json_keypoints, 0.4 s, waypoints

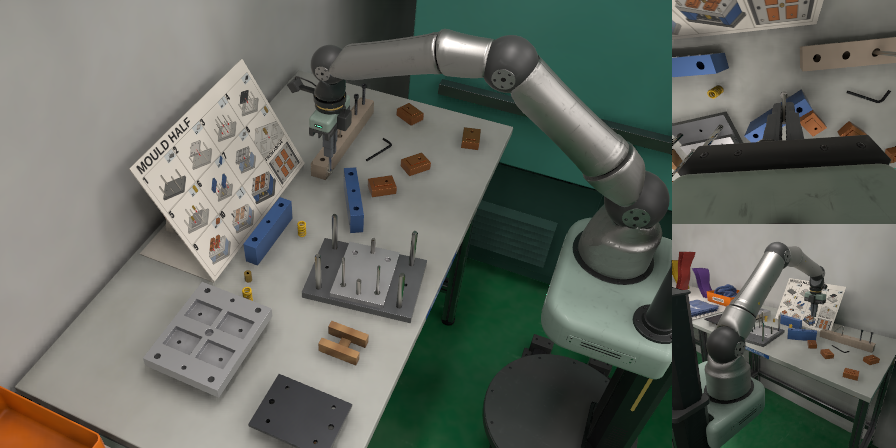R 680 44 995, 1 0 -100, 0 -100 0, 5. Base. Camera 158 1128 1991, 30 -63 -72, -91 -42 0
{"arm": {"points": [678.9, 44.2, 1114.9, 679.8, 56.1, 994.9, 679.7, 31.3, 995.0]}, "base": [0.0, 0.0, 0.000]}

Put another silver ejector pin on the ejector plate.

{"arm": {"points": [577.3, 170.4, 1111.8, 577.6, 180.0, 991.8, 577.6, 160.0, 991.8]}}
